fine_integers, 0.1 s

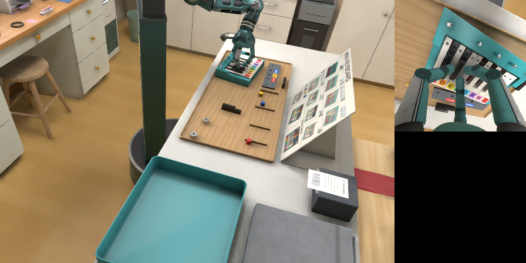R 266 -115 847, 0 -2 -100, 60 80 -1, 21, tips 0 -22 152, 14 8 151, -14 8 150. Base. Camera -197 -1381 1575, 17 74 -65, 98 -17 7
26565,-11459,84689,9990,29753,-259,2054,0,-2239,15198,1440,832,15065,-1445,834,15014,0,0,0

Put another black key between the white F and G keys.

26591,-11472,84698,9988,29747,-260,2352,0,-2144,15270,1696,991,15181,-1667,932,15126,-14,0,0
